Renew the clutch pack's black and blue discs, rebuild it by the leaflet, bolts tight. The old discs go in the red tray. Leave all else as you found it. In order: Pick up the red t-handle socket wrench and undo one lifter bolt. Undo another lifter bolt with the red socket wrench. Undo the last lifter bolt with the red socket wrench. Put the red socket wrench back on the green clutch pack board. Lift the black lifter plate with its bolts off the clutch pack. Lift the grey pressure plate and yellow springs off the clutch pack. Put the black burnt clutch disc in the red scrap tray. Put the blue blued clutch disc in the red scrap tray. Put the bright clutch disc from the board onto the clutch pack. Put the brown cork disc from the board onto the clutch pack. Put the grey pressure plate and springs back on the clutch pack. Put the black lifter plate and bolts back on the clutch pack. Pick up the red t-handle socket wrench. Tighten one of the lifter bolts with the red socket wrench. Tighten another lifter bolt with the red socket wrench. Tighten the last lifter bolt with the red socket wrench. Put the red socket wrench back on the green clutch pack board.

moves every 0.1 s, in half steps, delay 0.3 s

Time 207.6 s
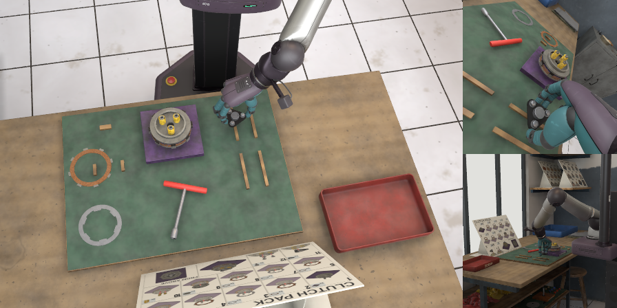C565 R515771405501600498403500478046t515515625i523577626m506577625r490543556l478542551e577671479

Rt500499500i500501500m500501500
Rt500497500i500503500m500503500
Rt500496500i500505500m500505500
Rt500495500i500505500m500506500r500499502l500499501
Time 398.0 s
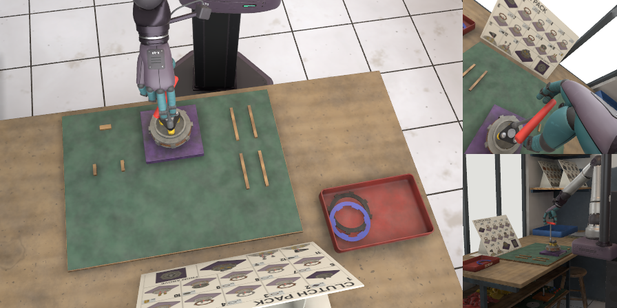C565 R474723390500600501503501400070t515504624i524589625m506590625r490540566l479539559e483622489

R498496499499568502500
R497496497499576502500
R495496496497584503500
R495496496497592503500
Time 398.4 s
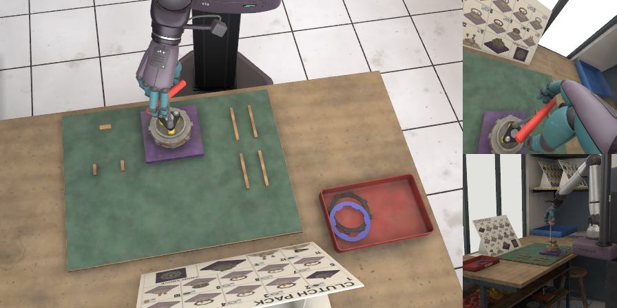C565 R475723390501600501465501406070t515504624i524589625m506590625r490540566l479539559e494621488

R493496496497610503500e510514435
R493498499499630502500
R493498499499644502500
R496500502502642501500
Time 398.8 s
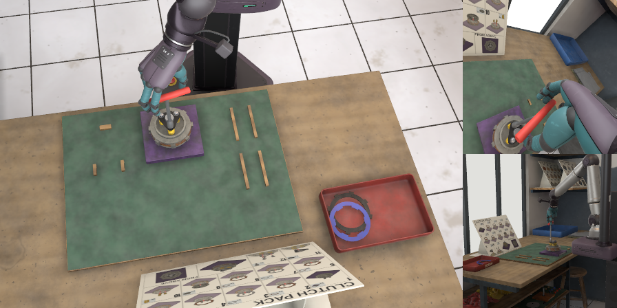C565 R474722389501600500423501436070t515504624i524589625m506590625r490540566l479539559e498622481

R499500502502604501500
hold
R500500506501524498500
hold
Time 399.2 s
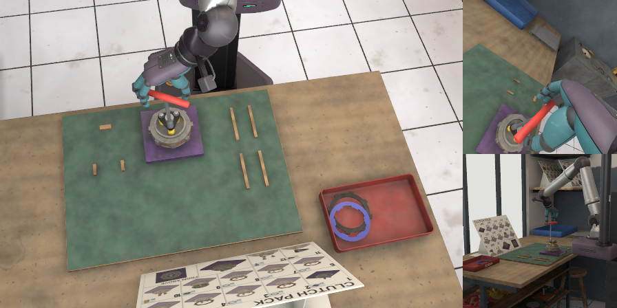C565 R473722388500600499400500498070t515504624i524589625m506590625r490540566l479539559e499625469

hold
hold
R500492500500452500500
R502484501500404500500
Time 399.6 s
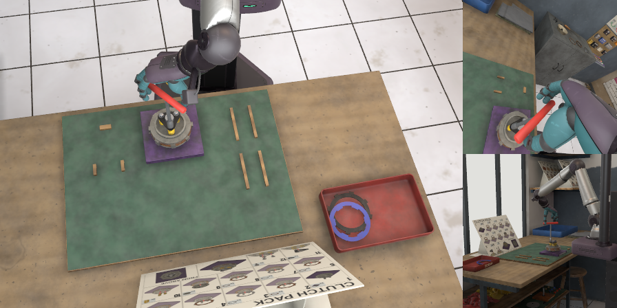C565 R473722389500600500403500523070t515504624i524589625m506590625r490540566l479539559e500628463

R505476504500368500500
R505474507500358500500
R505478507499368502500
R503480505499384502500
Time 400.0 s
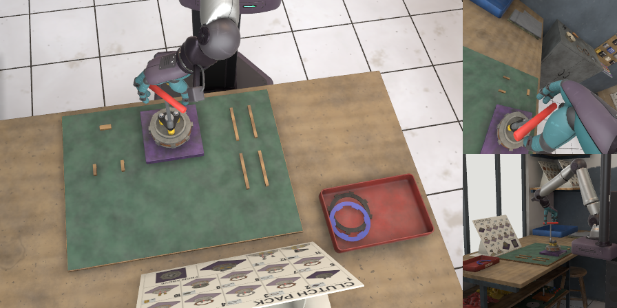C565 R473721388500600500400500494070t515504624i524589625m506590625r490540566l479539559e499624473

R503482505499398502500
R502486504497410500500e486494548
R499490504497420500500e479498534
R497494503497426500500e472500521
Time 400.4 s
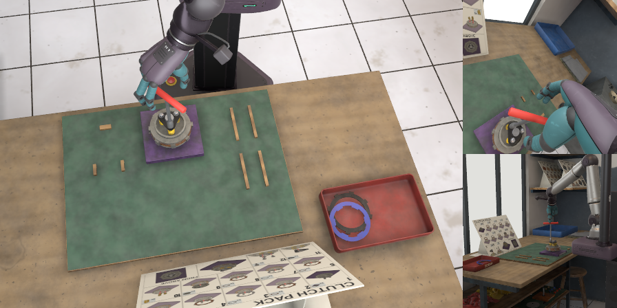C565 R474718389500600501424501435070t515504624i524589625m506590625r490540566l479539559e498621485

R497496503497430500500
R497498503498430499500
R497498503498428499500
R497498503498424499500e440508497
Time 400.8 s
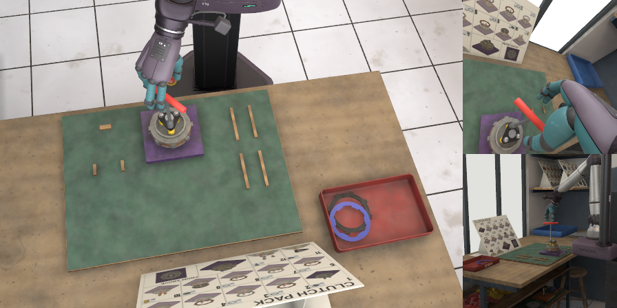C565 R475717390500600501463501407070t515504624i524589625m506590625r490540566l479539559e495620491

R497496503497422500500
R497496503498412499500
R499496504498390499500
R498498506498368499500
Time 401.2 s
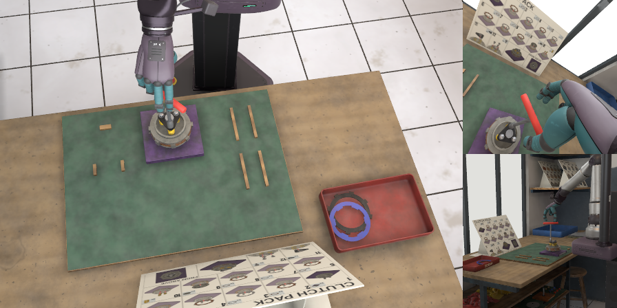C565 R474717390500600501502501400070t515504624i524589625m506590625r490540566l479539559e489621492

R495498506498354499500
R492504506498348499500
R491514505501348498500
R492526504501392498500
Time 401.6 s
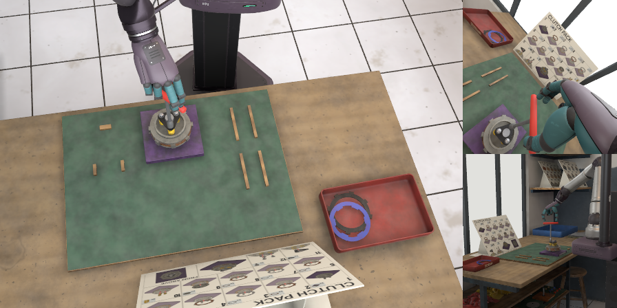C565 R475716391499600501556501417070t515504624i524589625m506590625r490540566l479539559e472625488

R496536502503480500500
R503534503502566501500
R507522504502622501500
R506510502500644500500
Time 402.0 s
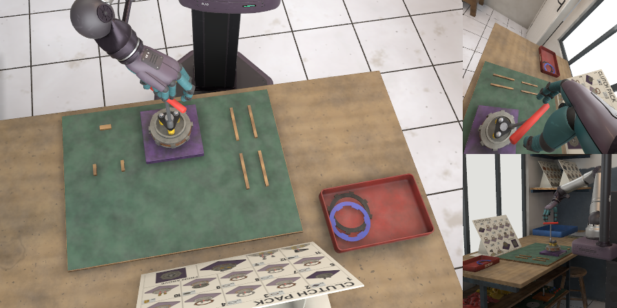C565 R473718391500600499599500483070t515504624i524589625m506590625r490540566l479539559e453638475

R503504500500652500500
R500502497499644502500
R500500500499620502500
R500498500497598500500
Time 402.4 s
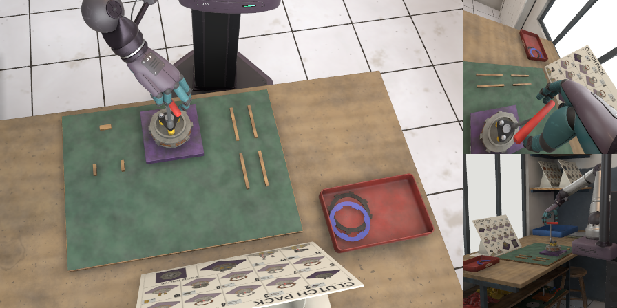C565 R474722391500600500580500440070t515504624i524589625m506590625r490540566l479539559e460631482

R498498499497584500500
R498498499497578500500
R500496497499570502500
R501494498499566502500
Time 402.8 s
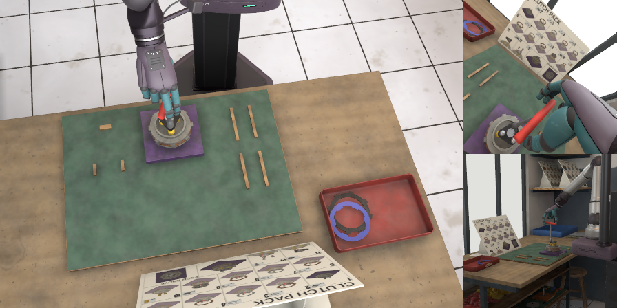C565 R474723390500600501521501402070t515504624i524589625m506590625r490540566l479539559e481623488

R501496498499562502500
R498496499499562502500
R498496499499566502500
R497496497499576502500
